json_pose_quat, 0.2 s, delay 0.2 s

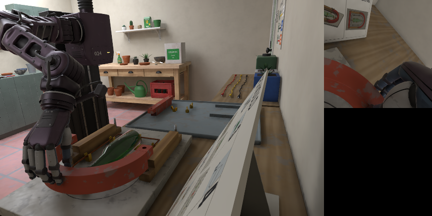R 554 -508 102, 0 3 -100, 45 -89 -3, 22, tips 15 26 107, 19 62 108, 3 59 109, -11 52 104, -23 69 92. Base. Camera 919 -683 321, -55 78 -29, 83 56 -6
{"arm": {"position": [0.554, -0.508, 0.102], "rotation": [0.017, -0.973, -0.229, -0.003], "gripper": 0.022, "thumb": [0.015, 0.026, 0.107], "index": [0.019, 0.062, 0.108], "middle": [0.003, 0.059, 0.109], "ring": [-0.011, 0.052, 0.104], "little": [-0.023, 0.069, 0.092]}, "base": [0.000, 0.000, 0.000]}

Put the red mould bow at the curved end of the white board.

{"arm": {"position": [0.554, -0.507, 0.097], "rotation": [0.001, -0.973, -0.229, 0.005], "gripper": 0.007, "thumb": [0.012, 0.054, 0.097], "index": [0.019, 0.053, 0.107], "middle": [0.004, 0.048, 0.106], "ring": [-0.010, 0.043, 0.101], "little": [-0.023, 0.070, 0.092]}}
